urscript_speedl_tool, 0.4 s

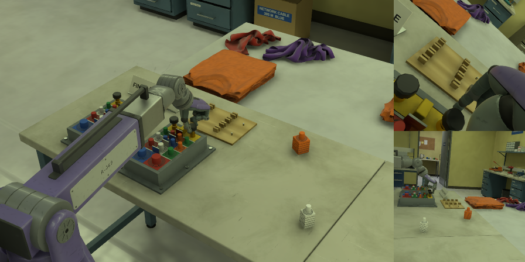R -43 1015 1464, -1 100 -1, 62 2 79, 9, tips 12 28 123, 18 67 123, 6 36 81, -8 30 75, -18 32 65. Base. Camera 1115, -2 58 82, 100 3 0

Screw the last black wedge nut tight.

speedl(in_tool([0.000, 0.000, 0.000, 0.00, 0.00, 0.00]), a=5)
rq_move(210)
set_thumb([-0.014, -0.040, 0.006])
set_index([0.002, 0.039, 0.005])
set_middle([0.000, 0.000, 0.000])
set_ring([0.000, 0.000, 0.000])
set_little([0.000, 0.000, 0.000])
set_base([0.000, 0.000, 0.000])
